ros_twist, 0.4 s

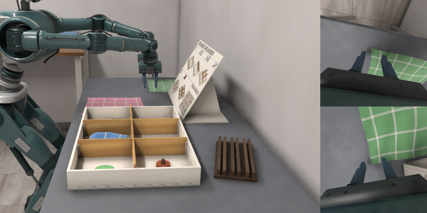R 601 3 832, 4 14 -99, 100 -3 3, 43. L 602 229 830, 2 -13 -99, 100 -2 2, 43. Base. Camera 479 -1769 1321, 9 94 -32, 100 -9 2

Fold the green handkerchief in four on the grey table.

right_twist: {linear: {x: 0.002, y: 0.007, z: -0.041}, angular: {x: 0.00, y: 0.00, z: 0.00}}
right_gripper: {position: 0.043}
left_twist: {linear: {x: 0.003, y: -0.006, z: -0.040}, angular: {x: 0.00, y: 0.00, z: 0.00}}
left_gripper: {position: 0.043}
cmd_vel: {linear: {x: 0.000, y: 0.000}, angular: {z: 0.000}}
